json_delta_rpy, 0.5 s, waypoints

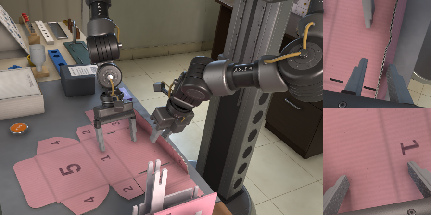R 479 -4 17, 4 34 -94, 99 -13 0, 96. L 399 91 64, 8 -35 -93, -98 12 -13, 32. Base. Camera 962 666 668, -59 -61 -53, -76 65 10

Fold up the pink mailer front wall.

{"right": {"position": {"x": -0.8, "y": 0.2, "z": -5.9}, "rotation": {"roll": -0.1, "pitch": 0.2, "yaw": 0.5}}, "left": {"position": {"x": -38.4, "y": 5.1, "z": -28.5}, "rotation": {"roll": -1.0, "pitch": -7.3, "yaw": 0.4}, "grip": 0.12}, "base": {"forward": -0.1, "left": 0.0, "turn_left": 0.0}}
